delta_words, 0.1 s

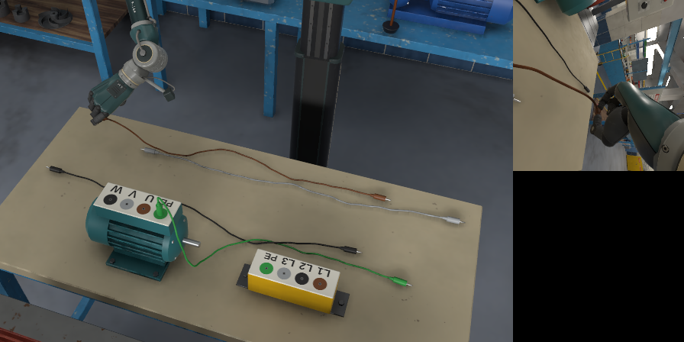R -409 1064 1133, -54 82 16, -48 -15 -86, 3, tips 18 34 106, 19 58 108, 7 45 63, -10 43 56, -22 41 51. Base. Camera 1163, 0 75 67, 100 0 0

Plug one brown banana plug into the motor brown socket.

R right 17 up 26 near 35 tipnear 6 cw 4 tipright 6 close 3t500506497i501493496m500500500r500500501l501500501
